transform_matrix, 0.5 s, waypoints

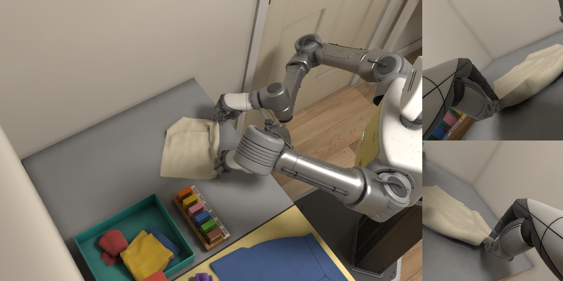R 611 -61 45, 44 11 -89, 87 20 45, 0, tips 18 44 133, 17 60 134, 7 48 68, -11 47 60. L 555 131 46, 44 9 -89, -88 -16 -45, 0, tips 18 -44 133, 18 -58 134, 7 -48 68, -11 -46 60. Base. Camera 452 919 1504, 9 -52 -85, -96 -26 6
right matrix: -0.230 0.870 0.436 0.611 0.973 0.203 0.109 -0.061 0.006 0.450 -0.893 0.045; gripper: 0.000; thumb: 0.018 0.044 0.133; index: 0.017 0.060 0.134; middle: 0.007 0.048 0.068; ring: -0.011 0.047 0.060
left matrix: 0.184 -0.877 0.444 0.555 -0.983 -0.163 0.087 0.131 -0.004 -0.453 -0.892 0.046; gripper: 0.000; thumb: 0.018 -0.044 0.133; index: 0.018 -0.058 0.134; middle: 0.007 -0.048 0.068; ring: -0.011 -0.046 0.060
base: 0.000 0.000 0.000

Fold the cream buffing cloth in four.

right matrix: -0.311 0.897 0.313 0.604 0.950 0.296 0.098 -0.073 -0.005 0.328 -0.945 0.095; thumb: 0.019 0.061 0.126; index: 0.020 0.044 0.127; ring: -0.011 0.046 0.061
left matrix: 0.264 -0.912 0.314 0.538 -0.964 -0.250 0.085 0.116 0.001 -0.326 -0.946 0.106; thumb: 0.019 -0.059 0.127; index: 0.021 -0.042 0.127; ring: -0.011 -0.045 0.061
